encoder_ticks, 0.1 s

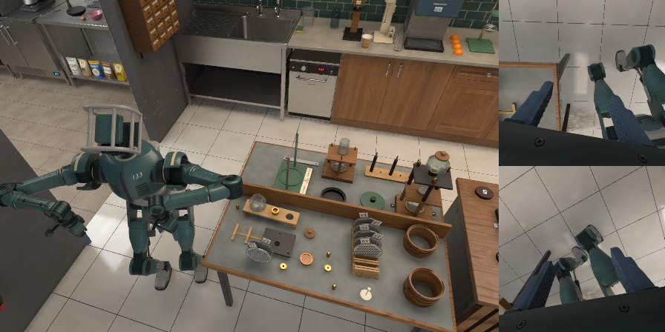R joints 102 60 -91 136 101 -92 106, 309 -201 256, 0 0 -100, -49 -87 0, 74. L joints 117 59 -99 135 -70 91 -132, 308 201 294, 1 -1 -100, -44 -90 0, 73. Torso joints 398. Base. Camera 1024 639 1480, -68 -7 -73, -5 100 -5
3209,2730,1016,3599,3197,996,3252,74,3383,2724,925,3580,1250,3079,549,73,398,0,0,2048

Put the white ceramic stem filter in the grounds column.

3208,2731,1016,3600,3196,997,3251,74,3383,2723,925,3580,1250,3079,550,73,398,31,0,2066
